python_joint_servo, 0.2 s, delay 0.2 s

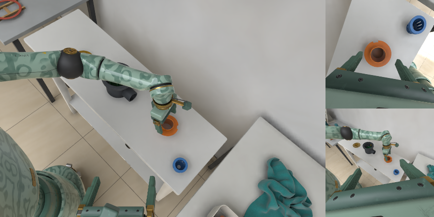R joints 71 70 -31 135 -98 73 -29, 407 -168 402, 43 73 -54, 90 -38 21, 110. L joints 79 6 -69 48 -140 91 -42, 641 47 88, 15 -20 -97, -80 -60 0, 94. Torso joints 317. Camera 396 -251 930, 26 37 -89, 92 -38 12
right.servo_j([1.236, 1.223, -0.540, 2.355, -1.703, 1.280, -0.514])
right.gripper.move(0.110)
left.servo_j([1.371, 0.107, -1.213, 0.843, -2.436, 1.587, -0.737])
left.gripper.move(0.094)
torso.move(0.317)

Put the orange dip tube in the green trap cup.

right.servo_j([1.235, 1.224, -0.539, 2.355, -1.701, 1.279, -0.515])
left.servo_j([1.362, 0.079, -1.205, 0.779, -2.429, 1.553, -0.756])
